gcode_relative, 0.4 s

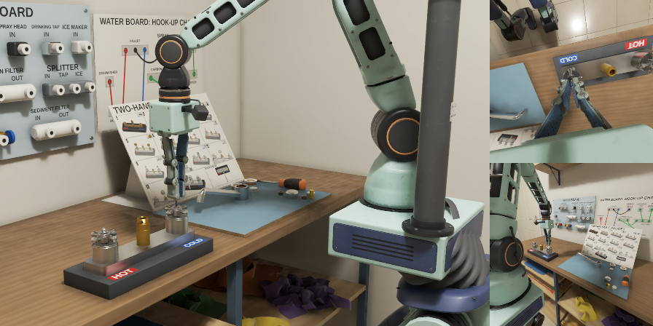R 416 235 140, 0 0 -100, -6 100 0, 8. Base. Camera -403 1182 467, 55 -81 -21, -82 -57 1

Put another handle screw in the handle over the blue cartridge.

G91 G1 X0.1 Y0.2 Z-8.5 A0.0 B0.0 C0.0 S0.0
